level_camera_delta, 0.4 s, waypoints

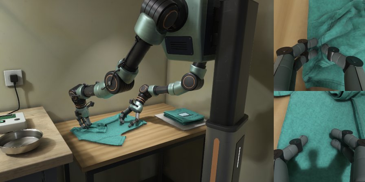R -59 500 1212, -52 72 -46, -76 -14 64, 44, tips 0 -31 146, 12 30 146, -12 30 146. L -288 497 1156, 5 94 34, 75 19 -63, 5, tips 0 12 145, 12 -11 147, -12 -10 146. Base. Camera 520, 0 24 97, 100 -1 0

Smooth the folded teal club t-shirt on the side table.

R501502500501500500501t500499501i500500500m500500500 L489491504500500498501t500500500i500500500m500498501 B500501500
